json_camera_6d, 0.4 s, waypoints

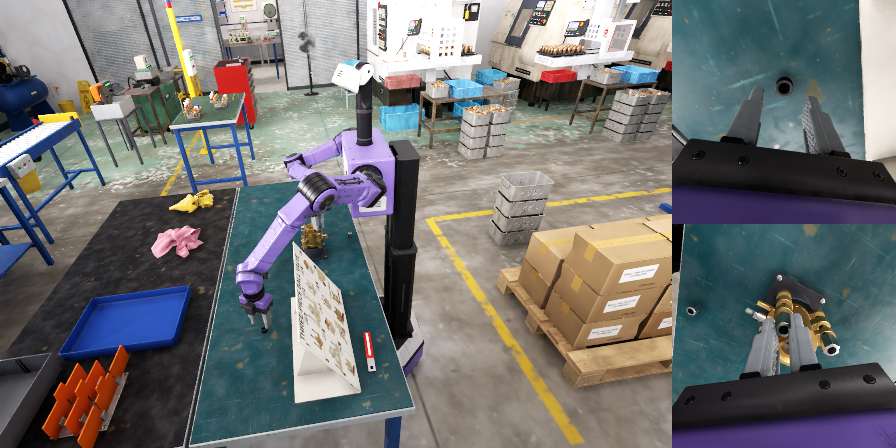R -72 8 1471, 6 83 55, -70 43 -57, 16. L -254 331 1206, 6 83 55, 93 16 -34, 44. Base. Camera 982, -6 -83 -55
{"right": {"position": [-0.072, 0.008, 1.471], "rotation": [0.708, 0.353, -0.612, -0.703, 0.430, -0.566], "gripper": 0.016}, "left": {"position": [-0.254, 0.331, 1.206], "rotation": [0.374, -0.532, 0.760, 0.926, 0.164, -0.341], "gripper": 0.044}, "base": [0.000, 0.000, 0.000]}

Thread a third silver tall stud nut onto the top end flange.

{"right": {"position": [-0.072, 0.010, 1.473], "rotation": [0.633, 0.395, -0.665, -0.772, 0.388, -0.504], "gripper": 0.000}, "left": {"position": [-0.254, 0.331, 1.206], "rotation": [0.374, -0.532, 0.759, 0.926, 0.164, -0.341], "gripper": 0.044}, "base": [0.000, 0.000, 0.000]}
